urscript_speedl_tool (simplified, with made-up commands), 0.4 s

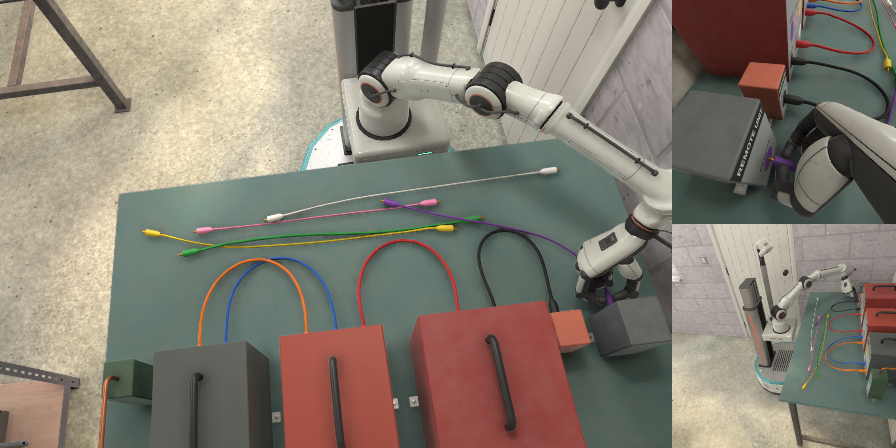R 549 1187 297, 30 80 -52, -94 34 -3, 1, tips 24 50 155, 26 80 157, 9 64 89, -14 61 79, -31 59 72. Base. Camera 2021, -7 92 40, 100 7 0

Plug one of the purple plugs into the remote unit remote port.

speedl(in_tool([0.010, -0.003, -0.007, 0.00, 0.00, 0.00]), a=5)
rq_move(255)
set_thumb([0.000, 0.000, 0.000])
set_index([0.000, 0.000, 0.000])
set_middle([0.000, 0.000, 0.000])
set_ring([0.000, 0.000, 0.000])
set_little([0.000, 0.000, 0.000])
set_base([0.000, 0.000, 0.000])
